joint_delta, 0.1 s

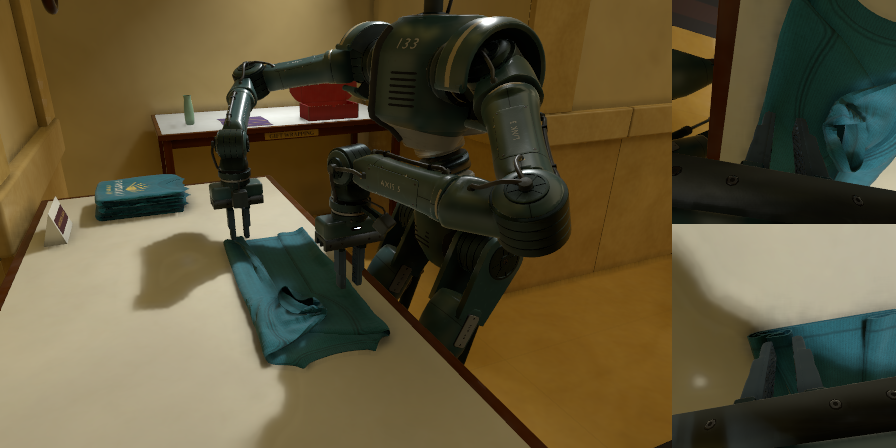R joints 79 39 -106 105 76 -72 -19, 413 -157 32, 0 -1 -100, -100 2 0, 19. L joints 45 55 -71 133 59 -92 -16, 297 187 56, 0 -1 -100, 100 3 0, 20. Torso joints 418. Base. Camera 623 878 465, -37 -85 -37, -92 40 -1

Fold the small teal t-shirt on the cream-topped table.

R502501501502502498500500 L502498503499503497507500 B500500500
